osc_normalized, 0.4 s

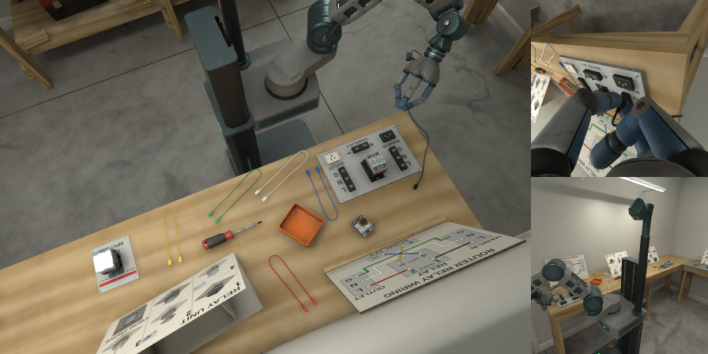R 366 -273 956, -62 -35 -70, 55 -84 -6, 2, tips 0 -9 158, -24 0 99, 0 12 158, -126 0 136. Base. Camera -241 -755 1996, 8 38 -92, 92 -37 -7

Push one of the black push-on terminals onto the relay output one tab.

[0.000, 0.000, 0.000, 0.000, 0.000, 0.000, 1.00, 0.000, 0.000, 0.000, 0.000, 0.000, 0.000, 0.000, 0.000, 0.000, 0.000, 0.000, 0.000, 0.000, 0.000, 0.000]
